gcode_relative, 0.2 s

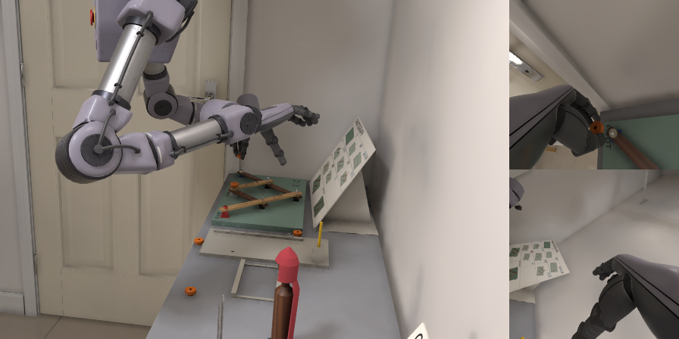R 351 -149 346, 70 8 -71, 60 48 64, 96, tips 15 -12 123, 26 105 124, 5 106 125, -16 106 122, -40 102 103. L 414 531 104, 3 -1 -100, 8 -100 1, 19, tips 16 -29 124, 22 -64 125, 5 -63 125, -12 -43 55, -28 -40 50. Base. Camera -109 -1347 690, 28 91 -31, 96 -27 6

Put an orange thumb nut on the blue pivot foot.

T2 G91 G1 X2.1 Y4.2 Z-11.9 A0.1 B-0.3 C2.0 S4.4
